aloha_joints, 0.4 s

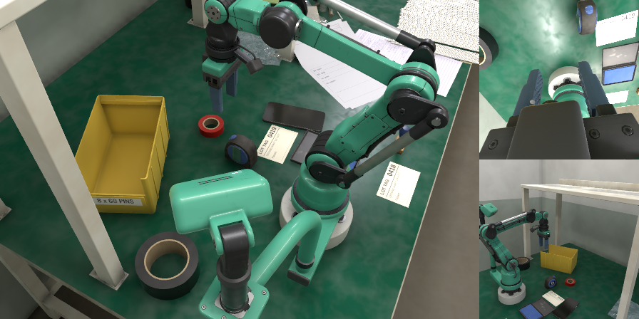R joints 1 -25 78 0 90 0, 210 -4 246, 0 -1 -100, -1 -100 1, 40. Camera -95 508 766, 31 -57 -76, -88 -48 0
[0.013, -0.442, 1.370, -0.006, 1.572, 0.001, 0.53]

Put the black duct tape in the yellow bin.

[-0.385, -0.410, 1.601, -0.001, 1.568, 0.416, 0.53]
